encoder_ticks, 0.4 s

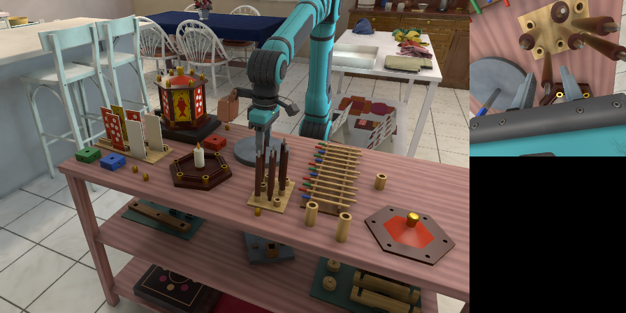R joints 5 10 94 0 76 90, 752 -57 895, -1 0 -100, 100 -8 -1, 40. Camera 1522 172 1336, -79 -33 -51, -38 93 0
2102,2164,3123,2048,2907,3069,40

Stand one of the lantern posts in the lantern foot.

2102,2168,3137,2047,2888,3069,40
